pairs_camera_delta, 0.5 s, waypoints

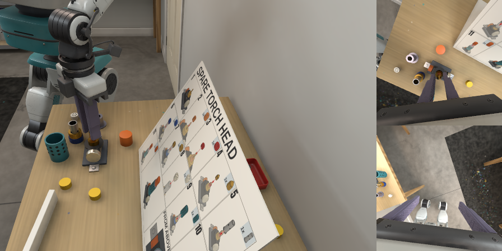R -689 -262 679, -6 77 63, -95 -25 21, 128. L -240 13 702, -6 77 63, 71 48 -52, 26. Base. Camera 547, 6 -77 -63

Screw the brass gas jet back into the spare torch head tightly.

R: position x=+0 y=+0 z=+0 | L: position x=+0 y=+0 z=+0 rotation rx=-0.3 ry=+4.2 rz=+3.4 grip=-26 | base forward=+0 left=+0 turn_left=+0.0
